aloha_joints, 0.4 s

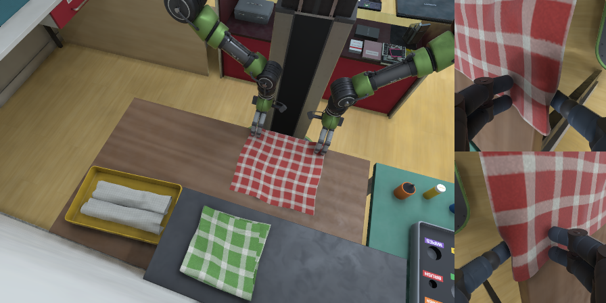R joints -85 -29 88 1 -59 86, 177 -98 2, 63 -3 -78, 78 -3 63, 35, tips 0 -26 144, 12 27 146, -12 26 146. L joints -73 -35 91 2 -56 69, 187 146 3, 62 -3 -78, -78 4 -62, 34, tips 0 25 144, 12 -26 146, -12 -26 145. Torso joints 833. Base. Camera 762 -21 902, -45 -16 -88, -29 96 -2
[-1.267, -0.617, 1.583, 0.027, -0.972, 1.202, 0.27, 0.000, 0.025, 0.144, 0.012, -0.026, 0.146, -0.012, -0.026, 0.145, -1.478, -0.504, 1.537, 0.024, -1.034, 1.508, 0.28, 0.000, -0.026, 0.144, 0.012, 0.027, 0.146, -0.012, 0.026, 0.146, 0.833, 0.000, 0.000, 0.000]

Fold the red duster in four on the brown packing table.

[-1.315, -0.633, 1.619, 0.026, -0.990, 1.251, 0.07, 0.000, 0.010, 0.140, 0.012, -0.013, 0.142, -0.012, -0.013, 0.143, -1.510, -0.517, 1.572, 0.024, -1.055, 1.541, 0.19, 0.000, -0.017, 0.142, 0.012, 0.019, 0.145, -0.012, 0.018, 0.145, 0.833, 0.000, 0.000, 0.000]
